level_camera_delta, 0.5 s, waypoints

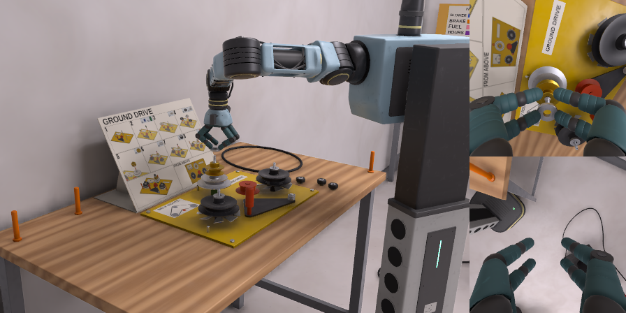R 711 442 1874, 0 100 0, 28 0 96, 39, tips 19 -28 131, 19 28 131, -19 28 131, -19 -28 131. L -45 454 1506, 0 100 1, 94 0 -35, 12, tips 19 14 109, 19 -14 109, -19 -17 111, -19 17 110. Base. Camera 608, 1 30 95, 100 -2 0

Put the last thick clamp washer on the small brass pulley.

R500500501500500500500i500500500m500500500r500499500 L496508494499499500501t500500501i500500501m500520484r500481484 B500500500
